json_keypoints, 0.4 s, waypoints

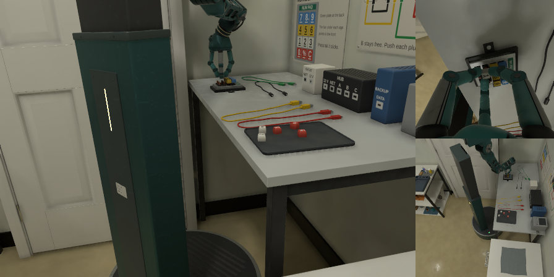R 442 188 61, 0 0 -100, 19 -98 0, 16, tips 0 -15 152, 15 8 152, -14 8 152. Base. Camera -521 -652 269, 67 65 -36, 68 -73 -4
{"arm": {"points": [442.2, 188.2, 181.1, 438.9, 205.4, 61.0, 445.6, 170.4, 61.1], "thumb": [0.0, -15.2, 152.2], "index": [14.7, 8.5, 152.1], "middle": [-14.0, 8.1, 152.2]}, "base": [0.0, 0.0, 0.000]}

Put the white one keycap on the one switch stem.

{"arm": {"points": [443.8, 189.6, 177.1, 441.7, 199.8, 57.1, 445.8, 178.8, 57.1], "thumb": [0.0, -12.6, 151.0], "index": [11.4, 6.1, 150.5], "middle": [-11.0, 6.4, 150.9]}}
